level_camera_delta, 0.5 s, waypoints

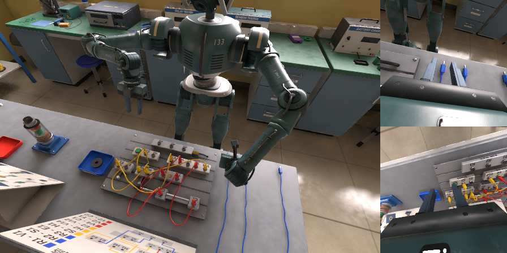R -239 533 574, -8 95 -29, 96 0 -26, 40. L 197 661 421, 20 65 74, 96 1 -27, 33. Base. Camera 710, 1 74 67, 100 -1 0

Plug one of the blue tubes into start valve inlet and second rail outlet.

R500500500 L504533500500502500490
